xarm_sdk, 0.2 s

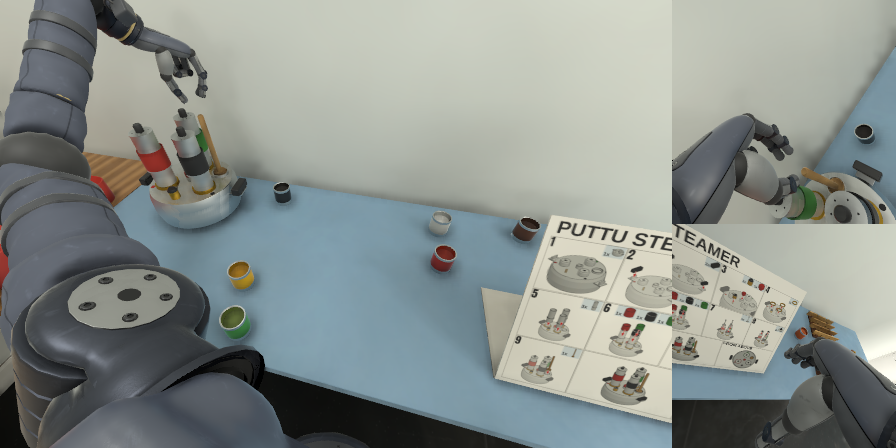R 451 -401 265, 0 0 -100, 100 0 0, 96, tips 15 -12 123, 21 106 124, 4 106 125, -13 107 122, -28 104 102. L 399 723 309, 5 0 -100, -100 0 -5, 26, tips 15 -26 125, 23 -67 126, 6 -67 126, -10 -41 66, -21 -39 60. Base. Head 40 45. Camera 112 52 540, 54 45 -71, 64 -77 0
right.set_servo_cartesian([450.5, -400.8, 264.9, 180.0, 0.0, 90.0])
right.set_gripper_position(850)
right.move_thumb(15.0, -12.0, 123.1)
right.move_index(21.1, 105.6, 124.2)
right.move_middle(4.0, 106.3, 125.3)
right.move_ring(-12.5, 106.7, 121.6)
right.move_little(-28.1, 104.4, 102.2)
left.set_servo_cartesian([399.4, 723.2, 309.4, -177.1, -0.2, -89.7])
left.set_gripper_position(227)
left.move_thumb(14.7, -26.2, 124.8)
left.move_index(23.2, -66.7, 125.7)
left.move_middle(6.3, -67.0, 125.9)
left.move_ring(-9.8, -40.5, 65.8)
left.move_little(-21.2, -39.5, 59.6)
base.move(0.0, 0.0, 0.0)
head.move(40.0, 45.1)

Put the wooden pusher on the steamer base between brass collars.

right.set_servo_cartesian([451.0, -400.5, 264.7, 180.0, 0.0, 90.0])
right.move_thumb(14.9, -12.0, 123.1)
left.set_servo_cartesian([399.7, 723.1, 339.5, -177.5, -0.4, -89.8])
left.set_gripper_position(229)
left.move_thumb(14.8, -25.9, 124.7)
left.move_ring(-9.9, -41.1, 65.4)
left.move_little(-21.0, -39.6, 59.4)
base.move(0.0, -0.1, 0.0)
